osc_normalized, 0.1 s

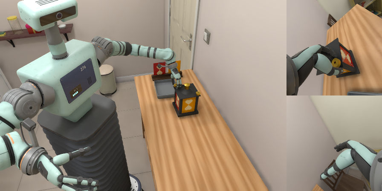R 445 -340 582, 61 74 -27, 77 -63 1, 81, tips 13 -10 103, 18 89 104, 3 90 105. L 306 544 178, -1 0 -100, -88 47 1, 34, tips 13 -16 105, 20 -63 106, 6 -63 105. Base. Camera 709 -501 1008, -41 65 -63, 87 49 -6

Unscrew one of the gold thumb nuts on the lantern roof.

[0.002, 0.002, 0.000, 0.000, 0.000, 0.000, -1.00, 0.000, 0.000, 0.000, 0.000, 0.000, 0.000, 0.000, 0.000, 0.000, 0.000, 0.000, 0.000, 0.002, 0.000, -0.316, 0.14, 0.000, 0.000, 0.000, 0.000, 0.000, 0.000, 0.000, 0.000, 0.000, 0.000, 0.000, 0.000]
